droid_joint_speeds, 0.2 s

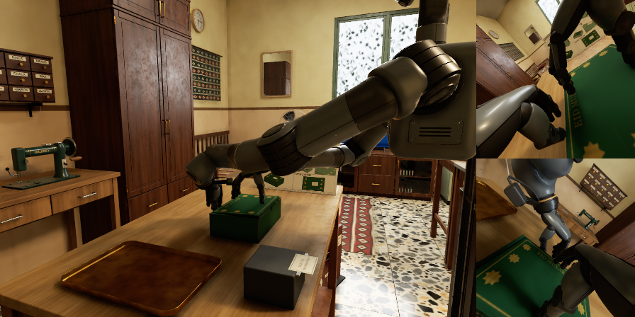R joints 29 31 -57 109 2 -78 67, 551 -32 106, 10 0 -100, 99 4 10, 85, tips 17 -4 124, 28 98 125, 6 98 125, -17 98 121. L joints 53 29 -55 65 96 -43 -50, 662 3 67, 8 -22 -97, -31 92 -23, 21, tips 17 -28 124, 25 -65 124, 6 -66 124, -14 -65 120. Torso joints 694. Camera 149 899 400, 42 -89 -15, -91 -42 -1

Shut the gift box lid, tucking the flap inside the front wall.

[-0.07, 0.01, -0.06, -0.02, -0.20, 0.11, 0.09, 0.10, 0.000, 0.000, 0.000, 0.000, 0.000, 0.000, 0.000, 0.000, 0.000, 0.000, 0.000, 0.000, 0.01, 0.42, -0.02, 0.43, 0.00, 0.03, 0.34, 0.79, 0.000, 0.000, 0.000, 0.000, 0.000, 0.000, 0.000, 0.000, 0.000, 0.000, 0.000, 0.000, 0.001]
